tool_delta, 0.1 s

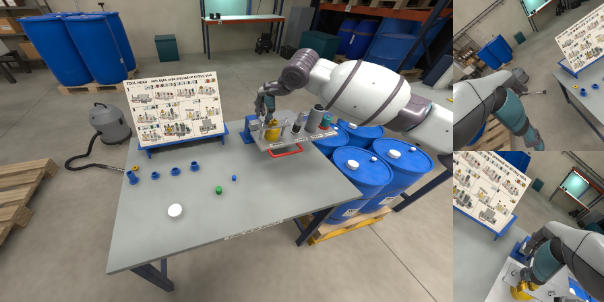R 160 391 621, 0 100 0, -28 0 96, 38, tips 21 29 153, 33 87 154, 9 87 155. L -649 213 267, 0 100 1, 25 1 -97, 119, tips 21 14 152, 30 -130 154, 6 -130 154. Base. Head -14 44. Camera 647, 0 69 72, 100 0 0

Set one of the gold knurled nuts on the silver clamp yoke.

R510480501500500500501t500499500 L499500500t500500500 B500500500
